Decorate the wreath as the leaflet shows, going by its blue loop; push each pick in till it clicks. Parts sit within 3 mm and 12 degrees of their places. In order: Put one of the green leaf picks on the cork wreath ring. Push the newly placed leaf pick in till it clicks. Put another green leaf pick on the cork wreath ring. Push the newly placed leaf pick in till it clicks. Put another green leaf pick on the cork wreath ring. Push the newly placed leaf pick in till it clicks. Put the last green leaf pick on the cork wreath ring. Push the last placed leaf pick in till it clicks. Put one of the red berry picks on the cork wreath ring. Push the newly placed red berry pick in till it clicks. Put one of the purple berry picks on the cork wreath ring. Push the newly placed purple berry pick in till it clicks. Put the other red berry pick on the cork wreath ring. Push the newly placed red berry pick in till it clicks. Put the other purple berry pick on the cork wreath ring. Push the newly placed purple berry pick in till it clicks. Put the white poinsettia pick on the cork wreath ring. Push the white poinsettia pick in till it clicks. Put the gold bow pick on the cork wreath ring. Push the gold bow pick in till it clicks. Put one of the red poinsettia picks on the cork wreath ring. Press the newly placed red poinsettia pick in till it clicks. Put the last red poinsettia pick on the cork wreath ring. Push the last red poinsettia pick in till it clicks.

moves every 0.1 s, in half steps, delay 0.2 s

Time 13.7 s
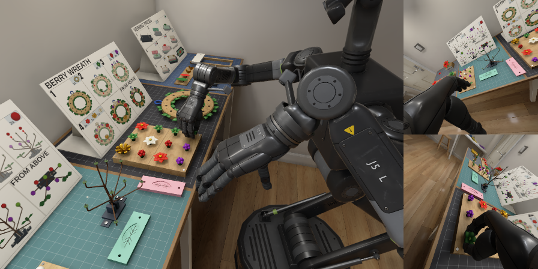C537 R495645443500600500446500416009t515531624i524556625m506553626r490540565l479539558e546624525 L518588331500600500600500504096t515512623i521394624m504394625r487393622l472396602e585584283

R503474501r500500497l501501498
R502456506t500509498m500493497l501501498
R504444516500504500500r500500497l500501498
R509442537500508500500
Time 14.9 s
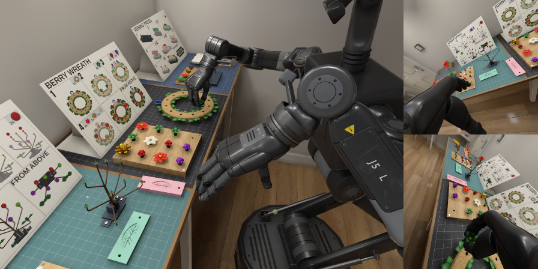C537 R501631478500600500426500432006t515532624i524554625m506552625r490541557l478541552e569609548 L518588331500600500600500504096t515512623i521394624m504394625r487393622l472396602e585584283

R510526548500510500500r500501499
R506524524500506500500
hold
hold
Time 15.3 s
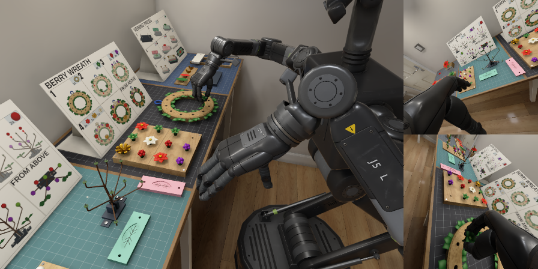C537 R504636489500600499421499438006t515532624i524554625m506552625r490542556l478542551e582602553 L518588331500600500600500504096t515512623i521394624m504394625r487393622l472396602e585584283

hold
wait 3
R499500498
hold
hold
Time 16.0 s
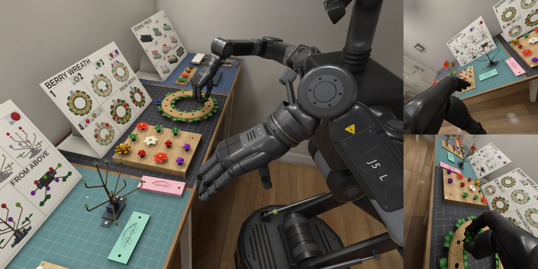C537 R504636489500600500421499439006t515532624i524554625m506552625r490542556l478542551e582602553 L518588331500600500600500504096t515512623i521394624m504394625r487393622l472396602e585584283

hold
R501516502
R501532502
R500532500
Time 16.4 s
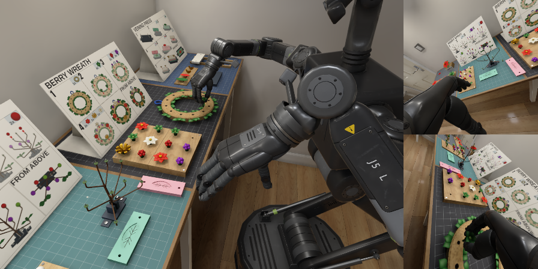C537 R503638489500600500421500439006t515532624i524554625m506552625r490542556l478542551e582602553 L518588331500600500600500504096t515512623i521394624m504394625r487393622l472396602e585584283

R500522500
R500520500
R502520499
R502512499
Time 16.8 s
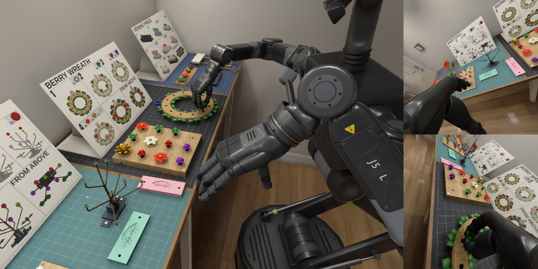C537 R503644489500600500421500439006t515532624i524554625m506552625r490542556l478542551e583603553 L518588331500600500600500504096t515512623i521394624m504394625r487393622l472396602e585584283

hold
hold
Rt500505499i499498500m500497499
Rt500501500i500499500m500499500
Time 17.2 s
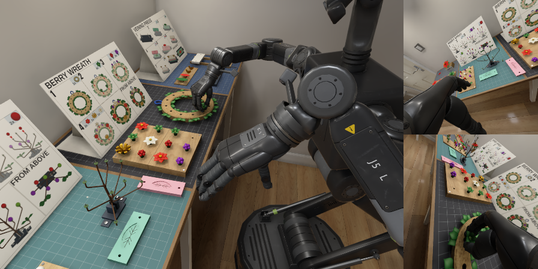C537 R503645489500600500421499439006t515532624i524554625m506552625r490542556l478542551e583603553 L518588331500600500600500504096t515512623i521394624m504394625r487393622l472396602e585584283

Rt500499500i500501500m500501500
Rt500499500i500501500m500502500
Rt500498500i500503500m500502500
Rt500498500i500503500m500503500
Rt500492500i501512500m500513500r500500503l501498502
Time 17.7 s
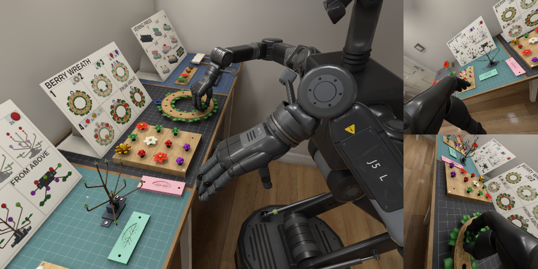C537 R503645489500600500421499439010t515529624i524555625m506554625r490542556l478542551e583603553 L518588331500600500600500504096t515512623i521394624m504394625r487393622l472396602e585584283

Rt500487500i500517500m500519500r500499504l500499503
Ri500516500m500518500r500497505l501498506
Rt500494500r500499506l500499504
Rt500500499i499504500
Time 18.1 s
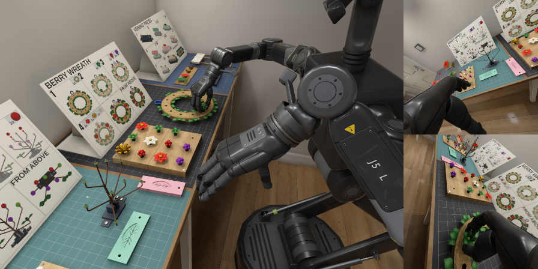C537 R503645489500600500421499439034t515520625i525569625m506568625r490541559l478541553e583603553 L518588331500600500600500504096t515512623i521394624m504394625r487393622l472396602e585584283

Rt500502500r500501503l500500502
Rr500500502
Rl500500502
R500492500
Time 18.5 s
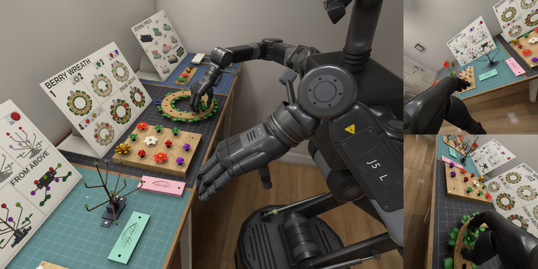C537 R503645489500600500421499439042t515518624i523575625m506575625r490540565l478540558e583603553 L518588331500600500600500504096t515512623i521394624m504394625r487393622l472396602e585584283

R500480500r500500501
R499474498
R495474493
R487478486e475512491
R479488481
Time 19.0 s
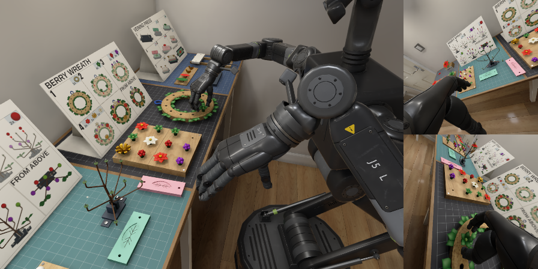C537 R503642489500600500421499439042t515518625i523575625m506575625r490540566l478540559e581603553 L518588331500600500600500504096t515512623i521394624m504394625r487393622l472396602e585584283

R479498481
R487504486
R495510493
R499518498
